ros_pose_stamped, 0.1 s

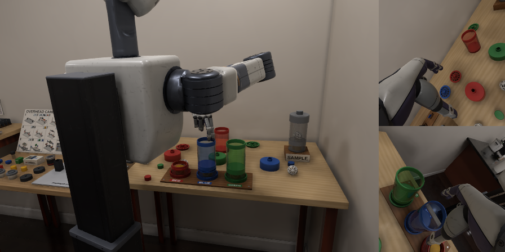R 416 -60 1029, 1 -1 -100, -72 -70 -1, 96, tips 15 -11 123, 24 105 125, 6 105 126, -10 40 66, -22 39 59. L 507 222 1094, 3 -1 -100, -97 26 -3, 96, tips 15 10 124, 24 -103 125, 6 -104 125, -10 -40 66, -21 -39 59. Base. Camera -520 -517 1391, 83 47 -30, 48 -87 -5
right_pose: {position: {x: 0.4156, y: -0.0605, z: 1.0292}, orientation: {x: -0.922, y: 0.388, z: -0.007, w: 0.000}}
right_gripper: {position: 0.0960}
right_thumb: {thumb_x: 0.0153, thumb_y: -0.0114, thumb_z: 0.1229}
right_index: {index_x: 0.0237, index_y: 0.1050, index_z: 0.1246}
right_middle: {middle_x: 0.0064, middle_y: 0.1051, middle_z: 0.1256}
right_ring: {ring_x: -0.0097, ring_y: 0.0399, ring_z: 0.0662}
right_little: {little_x: -0.0215, little_y: 0.0389, little_z: 0.0594}
left_pose: {position: {x: 0.5069, y: 0.2219, z: 1.0937}, orientation: {x: -0.608, y: 0.794, z: -0.013, w: 0.008}}
left_gripper: {position: 0.0960}
left_thumb: {thumb_x: 0.0150, thumb_y: 0.0098, thumb_z: 0.1237}
left_index: {index_x: 0.0240, index_y: -0.1030, index_z: 0.1252}
left_middle: {middle_x: 0.0063, middle_y: -0.1036, middle_z: 0.1251}
left_ring: {ring_x: -0.0100, ring_y: -0.0401, ring_z: 0.0660}
left_little: {little_x: -0.0212, little_y: -0.0390, little_z: 0.0592}
base: {forward: 0.0000, left: 0.0000, turn_left: 0.000}

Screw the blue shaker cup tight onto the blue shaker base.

right_pose: {position: {x: 0.4151, y: -0.0605, z: 1.0259}, orientation: {x: -0.924, y: 0.383, z: -0.001, w: -0.002}}
right_index: {index_x: 0.0237, index_y: 0.1048, index_z: 0.1248}
right_middle: {middle_x: 0.0063, middle_y: 0.1051, middle_z: 0.1256}
right_ring: {ring_x: -0.0098, ring_y: 0.0402, ring_z: 0.0656}
right_little: {little_x: -0.0213, little_y: 0.0389, little_z: 0.0593}
left_pose: {position: {x: 0.5069, y: 0.2221, z: 1.0935}, orientation: {x: -0.608, y: 0.794, z: -0.013, w: 0.008}}
left_thumb: {thumb_x: 0.0152, thumb_y: 0.0104, thumb_z: 0.1234}
left_index: {index_x: 0.0240, index_y: -0.1038, index_z: 0.1254}
left_middle: {middle_x: 0.0062, middle_y: -0.1035, middle_z: 0.1251}
left_ring: {ring_x: -0.0101, ring_y: -0.0400, ring_z: 0.0651}
left_little: {little_x: -0.0208, little_y: -0.0390, little_z: 0.0594}
